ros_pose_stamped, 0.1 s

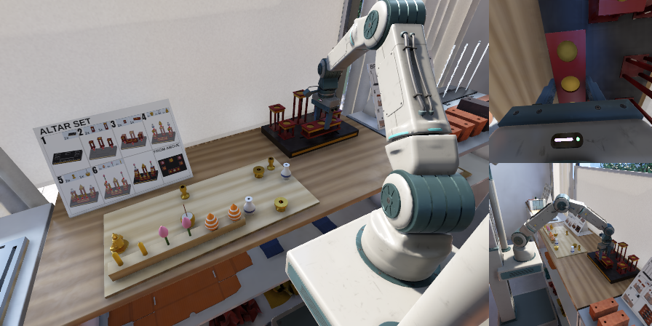R 610 -233 95, 0 0 -100, 100 0 0, 56. Base. Camera -99 413 587, 74 -30 -60, -41 -91 -6
pose: {position: {x: 0.6098, y: -0.2331, z: 0.0949}, orientation: {x: -0.706, y: -0.708, z: -0.001, w: 0.000}}
gripper: {position: 0.0555}
base: {forward: 0.0000, left: 0.0000, turn_left: 0.000}

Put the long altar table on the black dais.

pose: {position: {x: 0.6099, y: -0.2331, z: 0.0850}, orientation: {x: -0.706, y: -0.708, z: -0.001, w: -0.001}}
gripper: {position: 0.0505}
